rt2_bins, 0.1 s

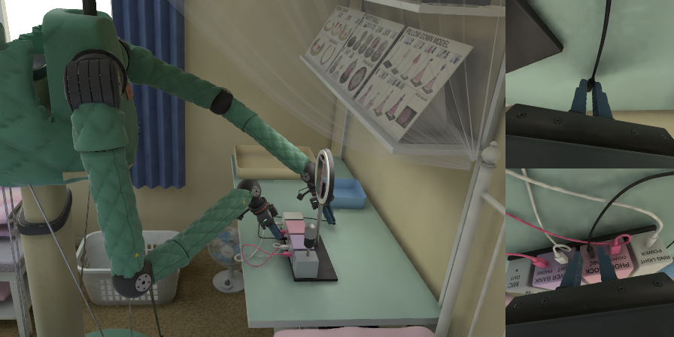R 662 -50 66, 55 -8 -83, 13 99 0, 26. L 922 66 38, 37 -38 -85, 72 70 0, 11. Base. Camera 213 -1445 959, 22 89 -40, 98 -22 5

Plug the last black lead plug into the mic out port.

0 123 122 140 128 128 132 195 118 138 139 128 128 132 255 128 128 128
